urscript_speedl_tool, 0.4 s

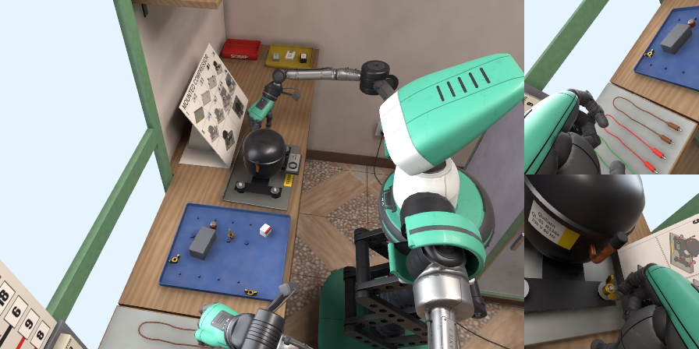R -2 987 1150, -1 100 0, -71 -1 -70, 35, tips 16 16 124, 12 88 125, 6 44 74, -10 40 66, -21 39 59. L -74 812 316, -1 100 0, 80 1 -60, 27, tips 16 -18 106, 17 -76 107, 6 -43 74, -10 -40 66, -21 -39 59. Base. Camera 1848, 0 73 69, 100 0 0

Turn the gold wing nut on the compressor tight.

speedl(in_tool([0.007, -0.003, -0.001, 0.00, 0.00, 0.00]), a=5) # right
rq_move(204) # right
set_thumb([0.000, 0.000, 0.000]) # right
set_index([0.004, -0.021, -0.005]) # right
set_middle([0.000, 0.000, 0.000]) # right
set_ring([0.000, 0.000, 0.000]) # right
set_little([0.000, 0.000, 0.000]) # right
speedl(in_tool([0.000, -0.001, 0.001, -0.01, 0.00, 0.00]), a=5) # left
rq_move(184) # left
set_thumb([0.000, 0.000, 0.000]) # left
set_index([0.000, 0.000, 0.000]) # left
set_middle([0.000, 0.000, 0.000]) # left
set_ring([0.000, 0.000, 0.000]) # left
set_little([0.000, 0.000, 0.000]) # left
set_base([0.000, 0.000, 0.000])
